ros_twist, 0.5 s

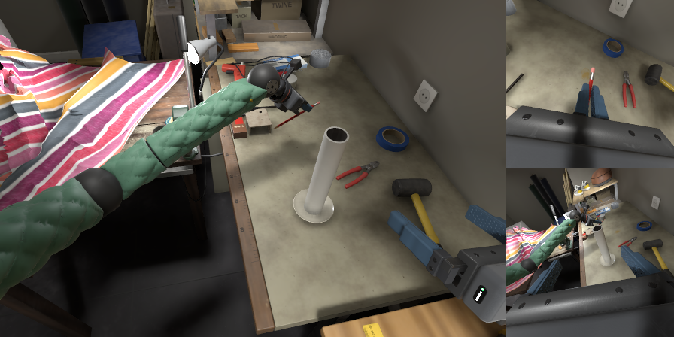R 613 -130 447, 63 68 -37, 69 -72 -13, 110. L 1053 229 184, 66 -41 -63, -51 -86 3, 6. Camera 318 -35 761, 55 34 -76, 55 -83 3

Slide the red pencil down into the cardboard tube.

right_twist: {linear: {x: 0.026, y: 0.022, z: -0.001}, angular: {x: -0.04, y: 0.05, z: 0.00}}
right_gripper: {position: 0.072}
left_twist: {linear: {x: -0.064, y: -0.034, z: 0.236}, angular: {x: -0.40, y: -0.55, z: -0.08}}
left_gripper: {position: 0.006}
